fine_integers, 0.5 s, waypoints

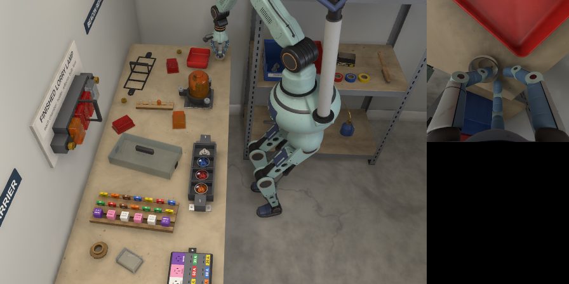R 246 -456 23, -1 -1 -100, -12 -99 1, 22, tips 0 -19 146, 16 10 146, -17 9 147. Base. Camera 506 1306 1323, -8 -65 -76, -99 12 0
24643,-45593,2272,31259,-1859,-150,2243,0,-1921,14646,1637,961,14629,-1698,949,14693,0,0,0

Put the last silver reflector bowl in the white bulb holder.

24643,-45597,2278,31258,-1861,-147,309,0,-885,14651,861,513,14642,-838,441,14648,18,-5,-4
